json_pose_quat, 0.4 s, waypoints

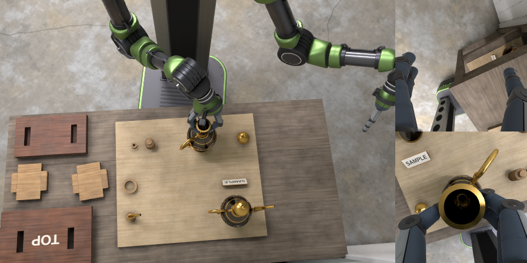R 424 111 198, 38 -5 -92, -11 -99 1, 21, tips 0 -19 145, 12 18 146, -12 19 146. L 304 701 162, 5 12 -99, 91 -42 0, 126, tips 0 75 145, 12 -74 147, -12 -74 147. Base. Camera 769 84 1388, -27 1 -96, -7 100 3
{"right": {"position": [0.424, 0.111, 0.198], "rotation": [0.017, 0.980, -0.053, 0.193], "gripper": 0.021, "thumb": [0.000, -0.019, 0.145], "index": [0.012, 0.018, 0.146], "middle": [-0.012, 0.019, 0.146]}, "left": {"position": [0.304, 0.701, 0.162], "rotation": [0.036, -0.842, -0.535, -0.055], "gripper": 0.126, "thumb": [0.000, 0.075, 0.145], "index": [0.012, -0.074, 0.147], "middle": [-0.012, -0.074, 0.147]}, "base": [0.000, 0.000, 0.000]}

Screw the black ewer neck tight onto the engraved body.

{"right": {"position": [0.426, 0.111, 0.200], "rotation": [0.071, 0.920, -0.337, 0.187], "gripper": 0.022, "thumb": [0.000, -0.021, 0.145], "index": [0.012, 0.019, 0.146], "middle": [-0.012, 0.020, 0.146]}, "left": {"position": [0.305, 0.701, 0.162]}}
